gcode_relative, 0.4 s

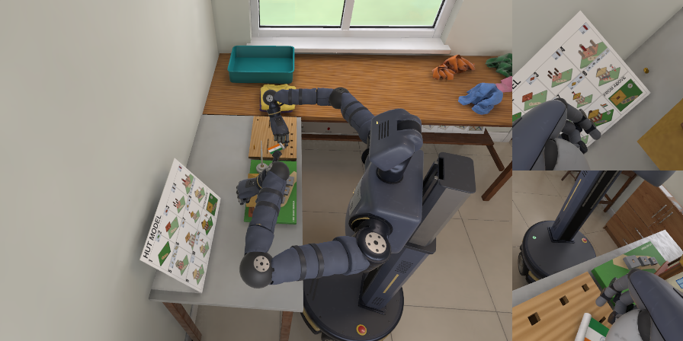R 493 -372 57, 0 0 -100, -68 74 0, 37, tips 15 11 124, 15 82 125, 6 44 74, -10 40 66, -22 39 59. L 484 98 209, 0 0 -100, -99 -13 0, 27, tips 14 -17 124, 15 -76 126, 6 -43 74, -10 -40 66, -21 -40 59. Base. Camera 201 717 1187, 24 -59 -77, -94 -33 -4

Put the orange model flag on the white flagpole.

T1 G91 G1 X0.3 Y-0.3 Z-5.0 A0.1 B0.0 C1.8 S36.8
T2 G91 G1 X0.0 Y0.0 Z0.0 A0.0 B0.0 C0.0 S27.6
